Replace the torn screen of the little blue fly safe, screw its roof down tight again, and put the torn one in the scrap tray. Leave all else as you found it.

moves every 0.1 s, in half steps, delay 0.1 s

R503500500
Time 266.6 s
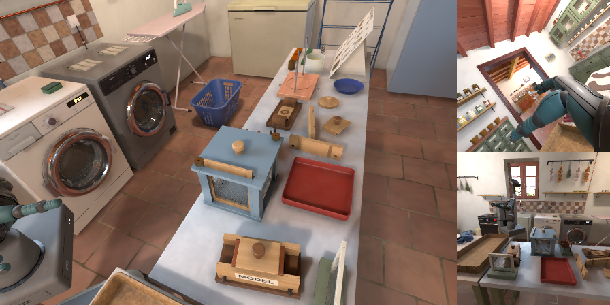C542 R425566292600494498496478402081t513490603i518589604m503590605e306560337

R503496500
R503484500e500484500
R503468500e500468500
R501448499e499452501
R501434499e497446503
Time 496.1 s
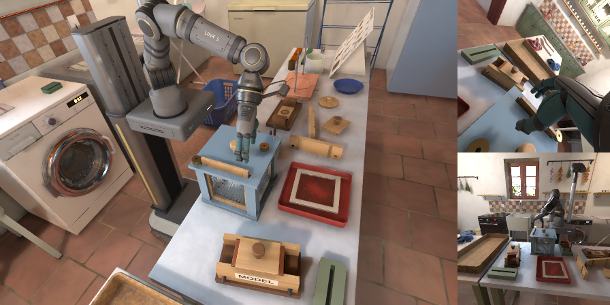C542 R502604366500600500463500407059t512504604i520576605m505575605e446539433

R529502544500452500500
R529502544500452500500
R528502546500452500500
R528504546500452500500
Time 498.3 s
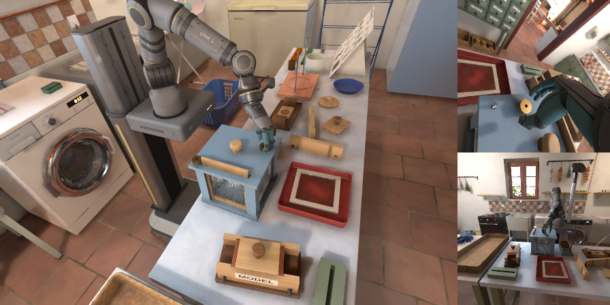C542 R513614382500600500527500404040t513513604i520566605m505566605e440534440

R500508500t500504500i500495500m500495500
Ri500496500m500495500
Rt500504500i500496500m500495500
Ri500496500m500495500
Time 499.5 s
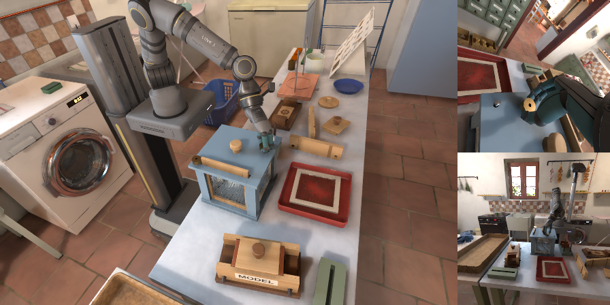C542 R513616382500600500526500404021t513521604i520556605m505554605e441534439

hold
Rm500496499
Rt501509498i499494499m500495499
hold
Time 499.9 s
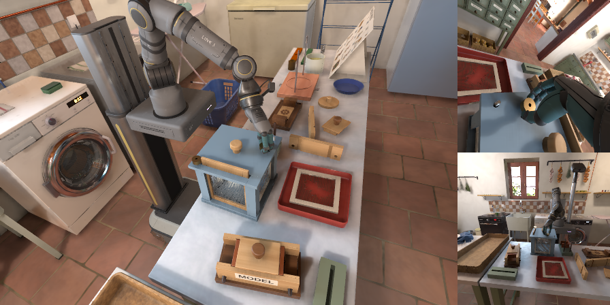C542 R513616382500600500526500404021t513521604i521556605m505554605e441534439

hold
R500488500t501510497m500495498
R501474501
R511460511t501511497
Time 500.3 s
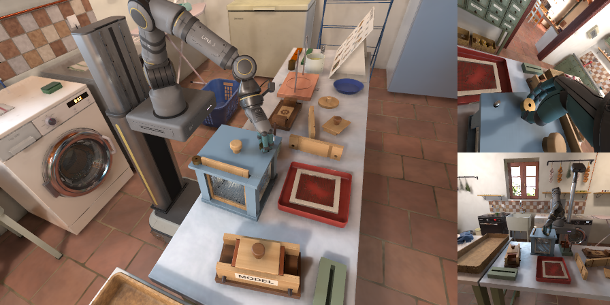C542 R513616382500600500526500404021t513521604i520556605m505554605e441534439

R522452526i499494498
R535460542
R542470552t501512497i499493498m500494498
R540484550t501513497
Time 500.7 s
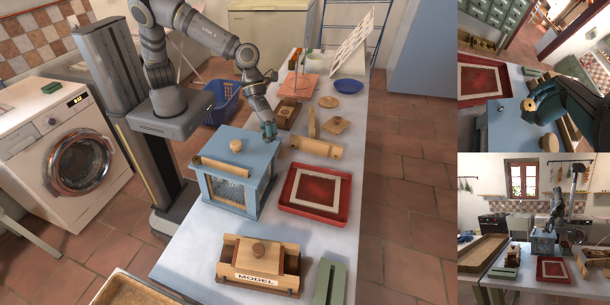C542 R516609386500600500527500404021t513522604i520556605m505554605e440533442

R533490543
R521496527
hold
hold
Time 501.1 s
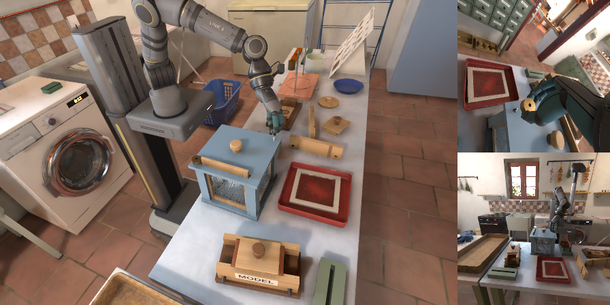C542 R521608392500600500526500404021t513522604i520556605m505554605e443533443

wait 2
R501510499
R503522497
R503530497
R503530497e506510483
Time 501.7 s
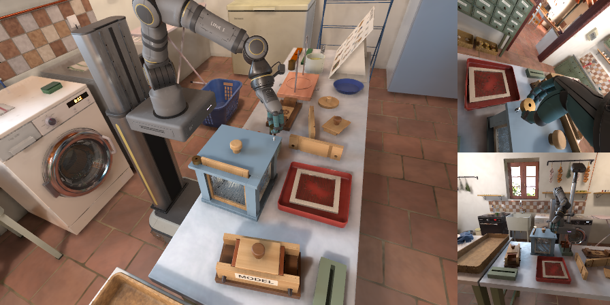C542 R521609393500600500526500404021t513522604i520556605m505554605e443533443

R501526499
R501522499
R500518497
R499516499
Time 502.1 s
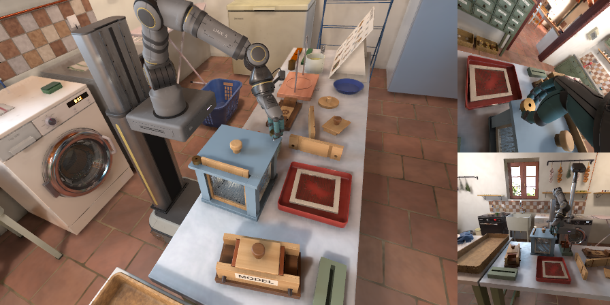C542 R522613392500600500526500404021t512522604i520556605m505554605e444535441

hold
R500506500
R500502500
hold
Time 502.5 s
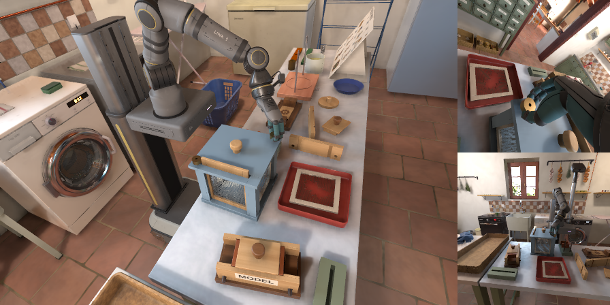C542 R522615392500600500526500404020t512522604i520556605m505554605e445535440

hold
R500502500500534500500
R500502500500570500500
R500502500500600500500
R501502499500612500500
R501502499500616500500
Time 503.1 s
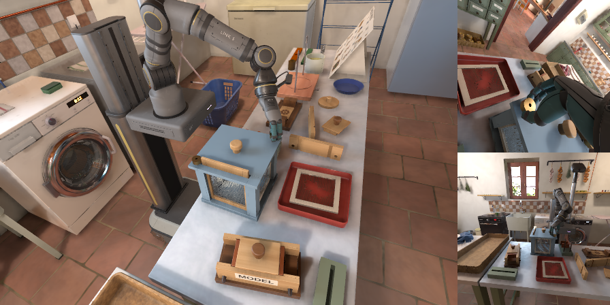C542 R522615392501600500500500400020t512522604i520555605m505554605e449537439

R500502500501618501500e584572474
R500502500501618501500t504514497
R500502500501612501500
R500502500499584501500
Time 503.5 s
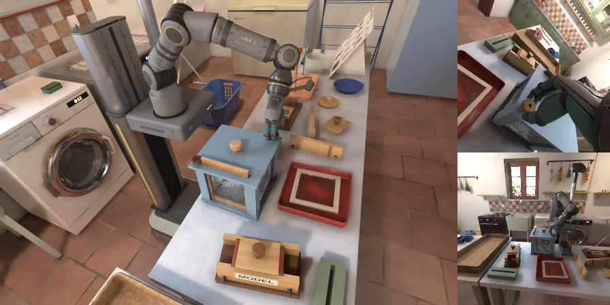C542 R522615392501600500442501419020t511522604i520555605m505554605e462547436

hold
hold
hold
hold
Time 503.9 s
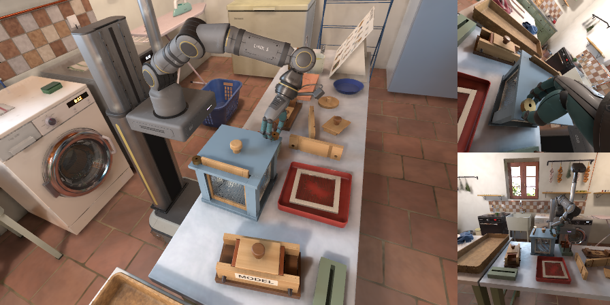C542 R522615392500600500417500444020t512522604i520555605m505554605e469555435

hold
R499500499t502507499i499497500m500497499
R500498500t499500500i500499500m500499500
Rt500499500i500501500m500501500
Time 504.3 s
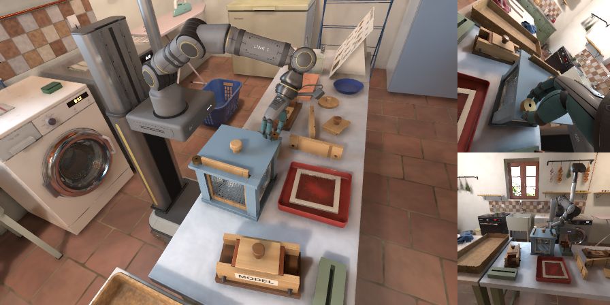C542 R522615393500600499417500445021t512521605i520555605m505554605e469555435

R500500500t500499500i500502500m500502500
Rt500498500i500502500m500503500
Rt500497500i500503500m500503500
Rt501492500i500508500m500510500
Rt501488500i500513500m500514500
Rt501491500
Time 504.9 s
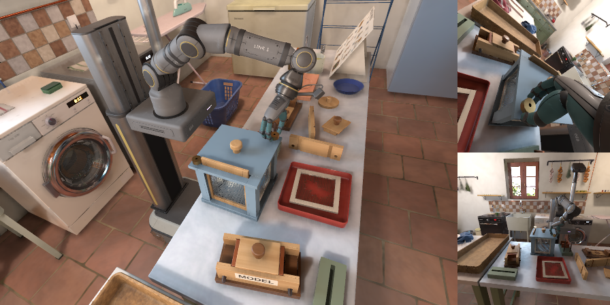C542 R522615393500600500417500445030t511517605i520560605m505559606e469555435

R500496500501500499500
R500484500504500496500
R501470501509500489500
R507464504519500471500
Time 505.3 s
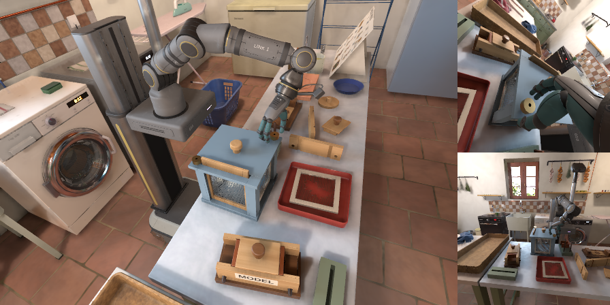C542 R522615393501600500417501445050t512508605i520571605m505571606e469555435

R511468506530500454500
R515474510539500440500
R515478510542500437500e421460473
R514484509535500447500e432472476
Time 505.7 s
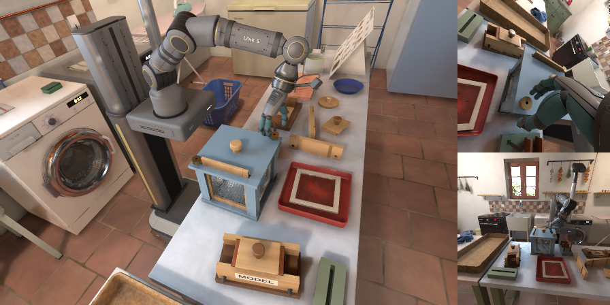C542 R524610394520597513419524446050t512508605i520571605m505571606e462549433

R510490507526492461500
R503492509519452479500
R494492511510402490500
R486492511506362497500e468496484
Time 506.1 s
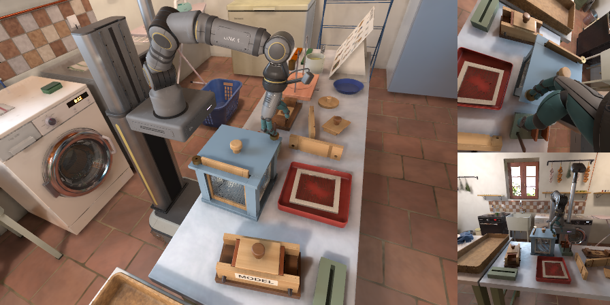C542 R526608396541586530431551449050t512508605i520571605m505571606e453545430

R480496508500342500500e468500478
R479498504500336500500e471508473
R477500500500334500500e475514471
R479500495500334500500e481520469
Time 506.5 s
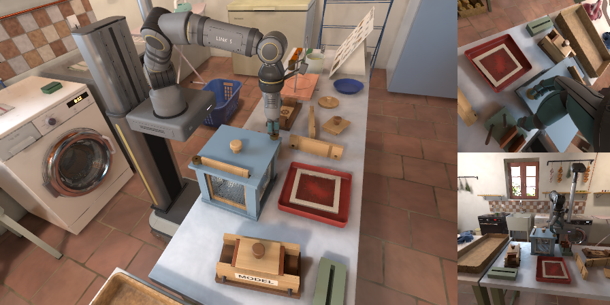C542 R523607399509585552486553416050t512508605i520571605m505571606e448545427

R479500490500334500500e485526467
R483498486500334500500e489532466
R485498481500334500500e496536467
R489500480500334500500e503540469
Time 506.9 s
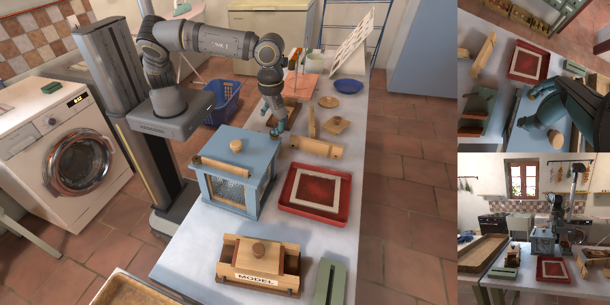C542 R518607397465585540556553436050t512508605i520571605m505571606e445548422

R495500477500334500500e509540472
R499500479500334500500e515542475
R503500477500334500500e520540481
R509500480499334501500e524538485
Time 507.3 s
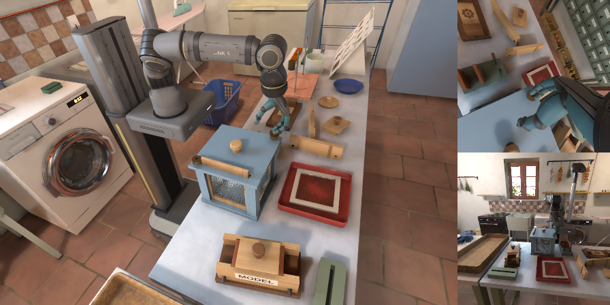C542 R516607393447585498585553504050t512508605i520571605m505571606e446554417

R513500482499334501500e527534491
R517500486500334500500e527530493
R520500489500334500500e524526496
R521498493500334500500e520522497
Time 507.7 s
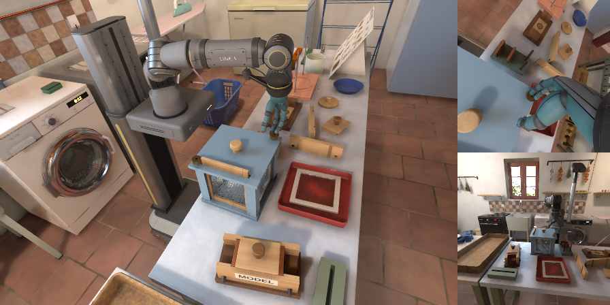C542 R519607388468585457551553568050t512508605i520571605m505571606e450560415

R520502497500342500500e514518497
R517512500500382500500e507516496
R508524500500438500500
R497524500500520500500
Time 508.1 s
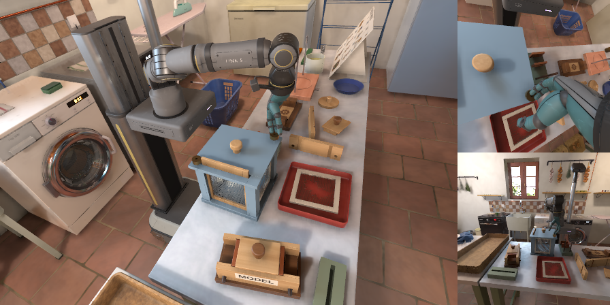C542 R523607387511585448483553583050t512508605i520571605m505571606e452563415

R487516498500590500500
R483514497500638500500
R482512498499660501500e482486501
R480512503499666501500i500506501m501504501e477482500
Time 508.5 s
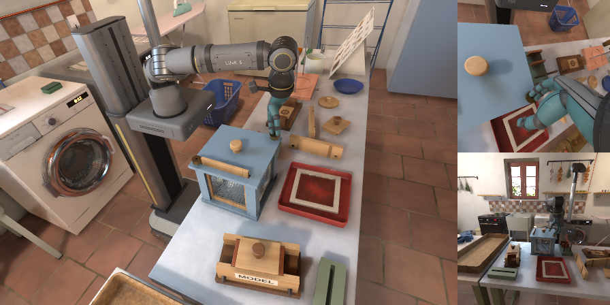C542 R522609388498585448504552585047t512508605i520566605m505568605e451563415

R480510505499668501500i500507501e473478501
R481510510499670501500i501508500m501505501
R484512512501670501500i501509500m501505501
R488512517501670501500i502510500
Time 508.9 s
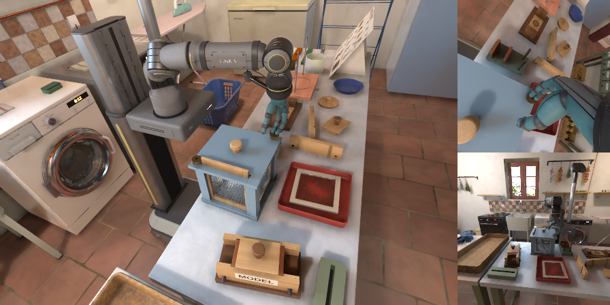C542 R518609390458585468568552551047t512508605i519566605m505569605e448559415

R493512518501668501500i502510500e481460521
R497512520500668503500i502510500m501504501e487462524
R503514520503668503500i502510500
R507514518503670503500i503510500
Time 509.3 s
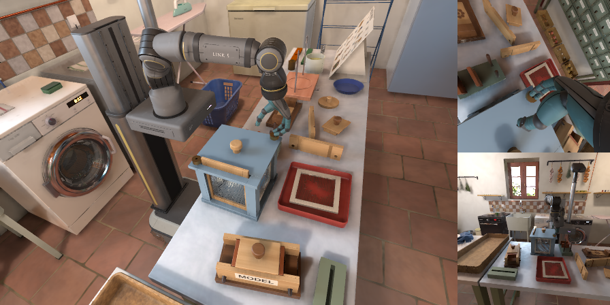C542 R517609394450586512583551479049t512508605i519569605m505571605e445553418

R511514517504670501500m501503502
R515514513503670503500i503510500m501502502e515472533
R518514510504668501500m500502502e519480529
R520514506504668501500e524488524
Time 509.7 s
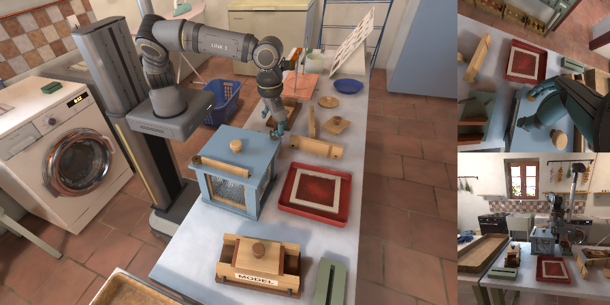C542 R520609397479586547536551422050t512508605i520570605m506572605e445547424

R521516502504668501500i502510499e528494523
R521516496506670500500e532500519
R518512493506662500500i501510499m499502501e532504516
R514500495504620499500e524504510
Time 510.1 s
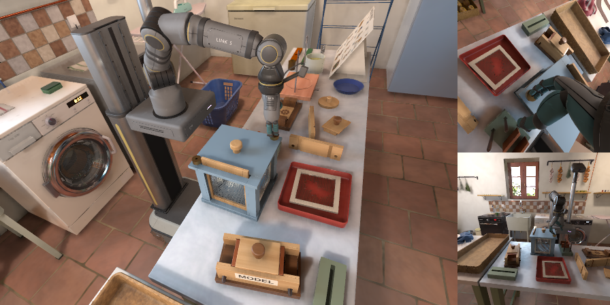C542 R524609397524586546463552423050t512508605i521570605m507571605e449545428

R509488497503564500500m498503501
R500486503503482500500
R490490507503414500500
R483494508503366500500i499501500m500499499
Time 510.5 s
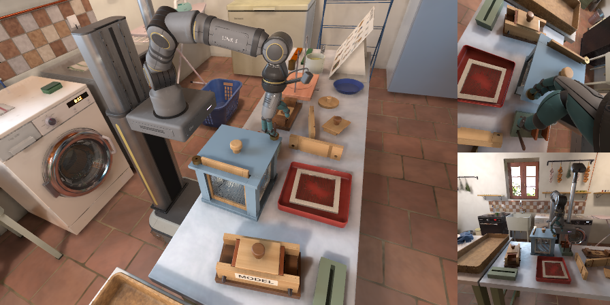C542 R527608396542585531432552448054t512508605i521577605m505573606e452545430

R480498508500344500500i499493501m501498499e471502478
R479500504500336500500i499492501e471508473
R477500500500334500500e474514470
R480500494500334500500i499497500e479520467
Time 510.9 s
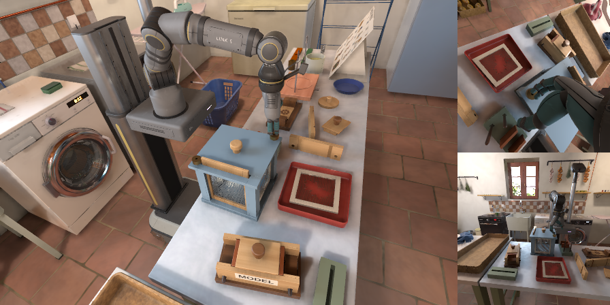C542 R523607399509585552486553416052t512508605i521574605m505571606e448545427

R480500491500334500500e485526467
R483500486500334500500i500499500e491532464
R485500481500334500500e495536466
R489500480500334500500e502540467
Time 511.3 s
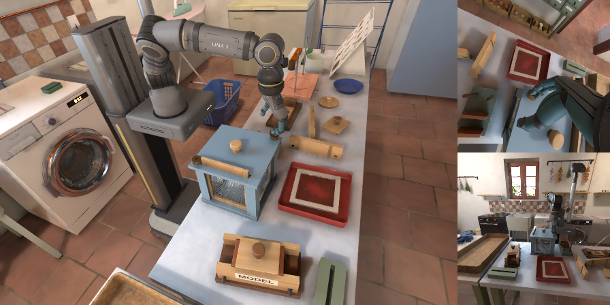C542 R518607397465585540556553436051t512508605i520571605m506571606e445548422

R495500477500334500500e509540472
R499500479500334500500e516542476
R503500477500334500500e520540481
R509500480500334500500e524538485
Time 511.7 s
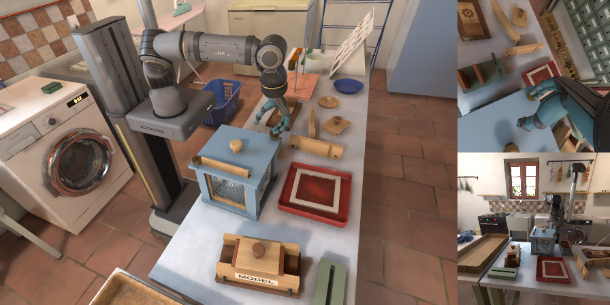C542 R516607393447585498585553504051t512508605i520571605m506571606e446554417

R513500482500334500500e526536489
R517500486500334500500e526532492
R520500489497334500500e523526495
R521498493497334500500e520522497
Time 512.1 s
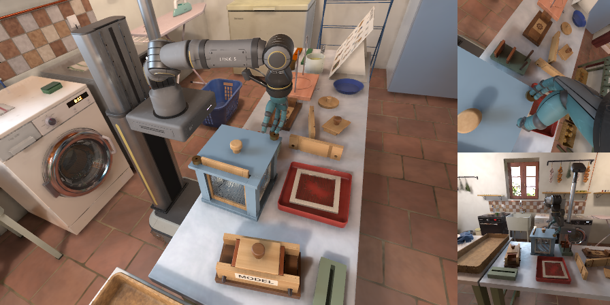C542 R519607388468585458551553568051t512508605i520571605m506571606e450560415

R520500497499342501500
R514500500500382500500
R510500502
R504500501500472500500
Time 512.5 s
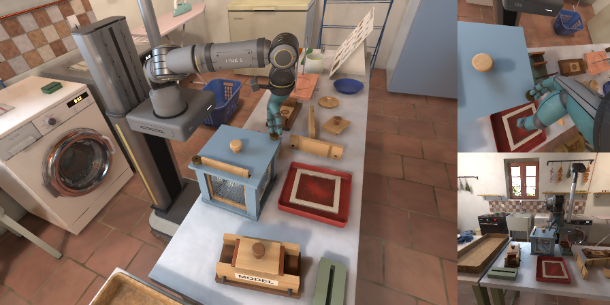C542 R523607387511585448483553583051t512508605i520571605m506571606e452563415

hold
hold
hold
R499512499
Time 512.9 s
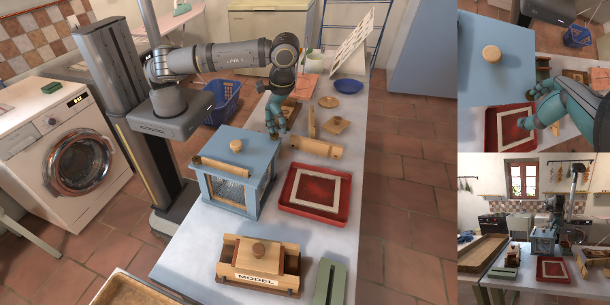C542 R524607388517585450473553580051t512508605i520571605m506571606e452563415

R499524499500508500500
R493524498500550500500
R487516498500598500500
R483514497500638500500e487492498
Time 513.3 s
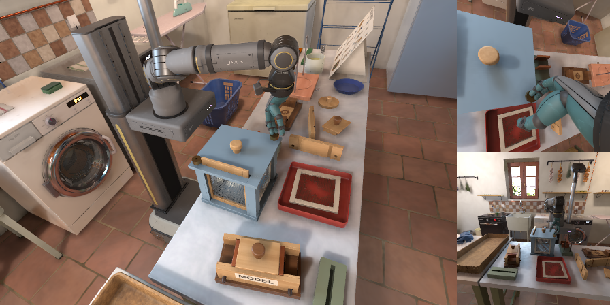C542 R523609388511585448482553583048t512508605i520567605m506569605e452564415

R482512498500658500500i500505500e482488498
R480512503500664500500i500506500e479482498
R480510505500668500500i501507500m500504501e475474502
R483510508499668501500i501508500m500505501e473468507
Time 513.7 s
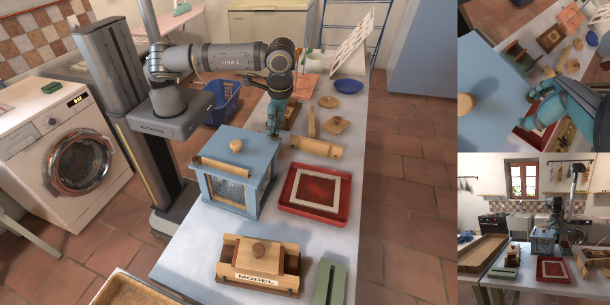C542 R519609389471585457548552570047t512508605i519566605m505568605e450562415

R486510514500668503500i502509500e474466511
R488512517500668503500e479462515
R494512520501668501500i502508501m501504502e483460522
R498512521501668501500i502508501e487458527
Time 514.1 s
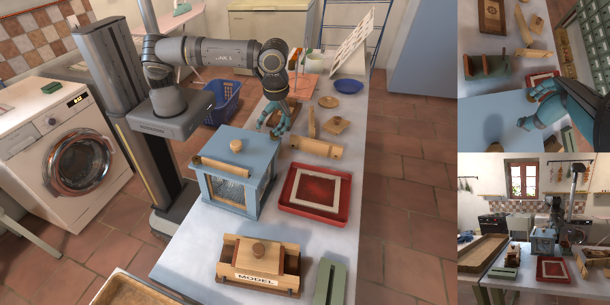C542 R517609392448585496585552507049t512508605i519569605m505570604e446556416

R503514520503668503500i502509501e495460530
R507514518503668503500e502464531
R511514517503668503500i503508500e509468533
R514516514503668503500i502509500e515474533
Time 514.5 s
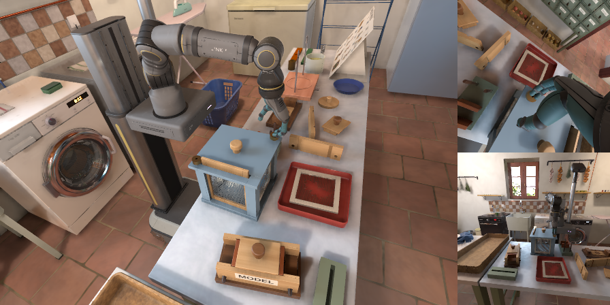C542 R519609396465586538559551438050t512508605i520570606m506571605e445550421

R518516510504668501500e521480530
R520516506504666501500e526488527
R521516502506668500500i502509499e529494522
R520516497506668500500m499502501e532500519
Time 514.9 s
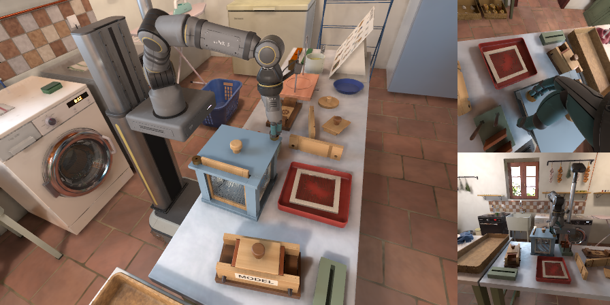C542 R523609398508586551490551415050t512508605i520570606m506571606e447545426

R517512495506660500500e534504515
R513500496506618500500
R508488500504562501500
R501486504504480501500i501509499m499503500
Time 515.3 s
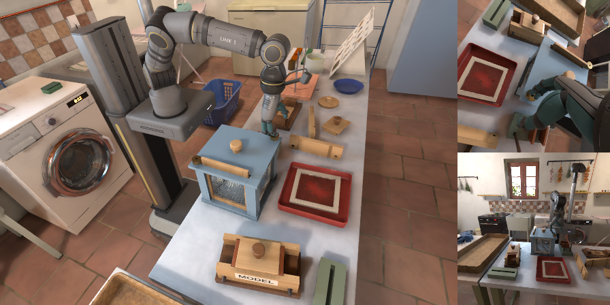C542 R526609396542585531433552447051t512508605i521571605m506571606e451545429

R493490507503412500500i500507500
R486494508501364499500i499500500m500499499e473498484
R480498508500344500500i498494501m500498500e471500478
R479500504500336500500i498492501m500498500e471508473
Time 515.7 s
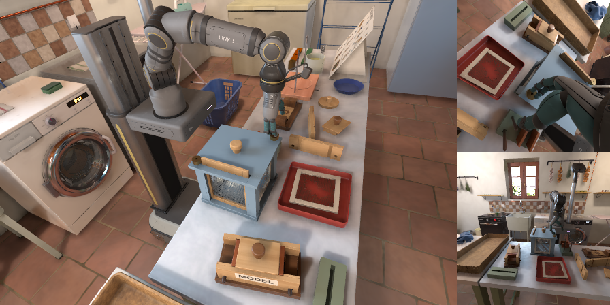C542 R525607398525585547460553425055t512508605i521578605m505573606e450545429

R479500501500334500500i499494500e475512471
R479500495500334500500e479520470
R480500491500334500500e485526467
R482500487500334500500e489532466
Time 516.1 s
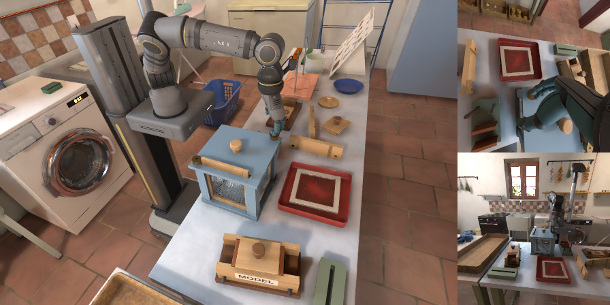C542 R520607398480585549532553422051t512508605i520570605m505571606e446546425

R486500483500334500500e495536466
R489500480500334500500e502540467
R495500477500334500500e509540472
R499500476500334500500e515542475
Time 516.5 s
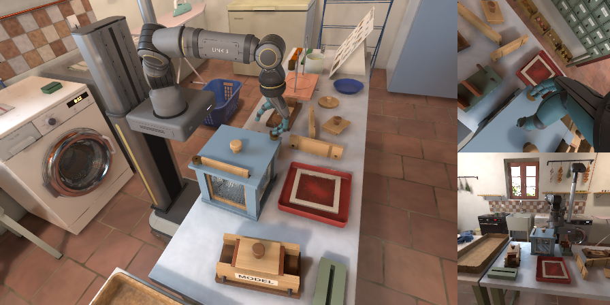C542 R517607395449585515581553476051t512508605i520570605m505571606e445551420

R503500477500334500500e520540481
R509500480500334500500e524538485
R513500482500334500500e526536489
R517500486500334500500e526532492
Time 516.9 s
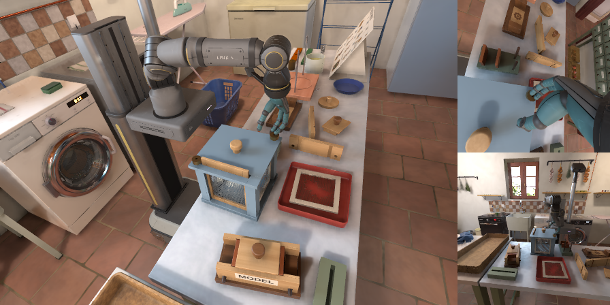C542 R517607390456585471570553548051t512508605i520570605m505571606e448558416

R520500489499334499500e523526495
R521500493497332500500e520522497
R521502499499342501500e516518499
R516512502499382501500
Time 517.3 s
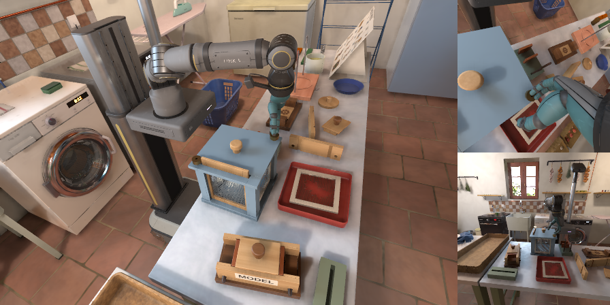C542 R521607387496585447507553584051t512508605i520570605m505571606e451562415

R510524502500440500500
R497524500500522500500
R487516498500590500500
R483514497500636500500
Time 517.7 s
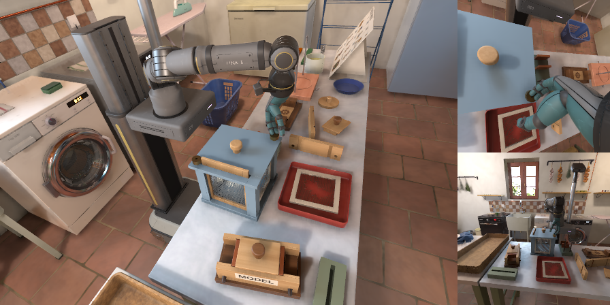C542 R523609388511585448482553583048t512508605i520568605m505569605e452564414

R480512497500658500500i500504501e482486498
R479510501500666500500i501506501m501504501e477482500
R480510505500670500500i501507501m501505501e473478501
R481510510500670503500i501508501m501505501e474470508
